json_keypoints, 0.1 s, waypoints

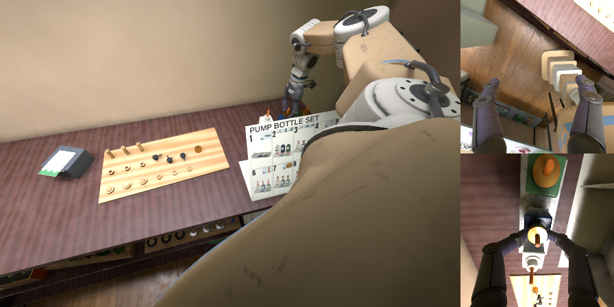R 285 -682 944, -1 0 -100, -83 56 1, 28, tips 0 -23 146, 0 22 146. L 355 311 1280, 0 0 -100, 0 -100 0, 126, tips 0 75 146, 0 -74 147. Base. Head -48 53. Camera 65 -57 1466, 40 -44 -80, -74 -67 0
{"right": {"points": [285.4, -682.3, 1063.6, 304.6, -695.6, 943.4, 264.7, -668.6, 943.8], "thumb": [0.0, -22.6, 145.6], "index": [0.0, 22.2, 146.5]}, "left": {"points": [355.4, 310.6, 1400.1, 355.2, 237.7, 1280.0, 355.0, 383.8, 1280.1], "thumb": [0.0, 74.5, 146.0], "index": [0.0, -74.0, 146.6]}, "base": [0.0, 0.0, 0.000], "head": [-0.839, 0.930]}

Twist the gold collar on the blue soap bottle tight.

{"right": {"points": [285.7, -682.5, 1064.0, 297.0, -690.6, 944.0, 272.7, -674.2, 944.1], "thumb": [0.0, 15.4, 123.6], "index": [0.0, -28.8, 110.5]}, "left": {"points": [355.2, 311.1, 1400.1, 355.2, 238.0, 1280.1, 355.0, 384.1, 1280.1]}, "base": [-0.3, -0.4, 0.000], "head": [-0.839, 0.926]}
